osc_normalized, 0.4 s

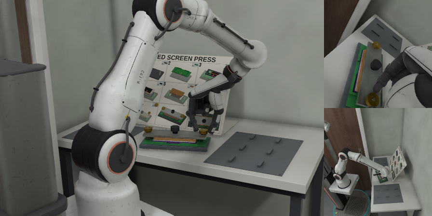R 568 107 66, -1 6 -100, -25 97 6, 16, tips 20 40 177, 24 92 178, 9 63 98, -14 58 88, -31 57 79. Base. Camera -497 -710 519, 70 66 -27, 68 -73 -3

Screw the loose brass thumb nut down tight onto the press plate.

[0.000, 0.000, 0.000, 0.000, 0.000, 0.000, 1.00, -0.079, 0.078, -0.005, 0.080, -0.074, -0.005, 0.000, 0.000, 0.000, 0.000, 0.000, 0.000, 0.000, 0.000, 0.000, 0.000, 0.000, 0.000]
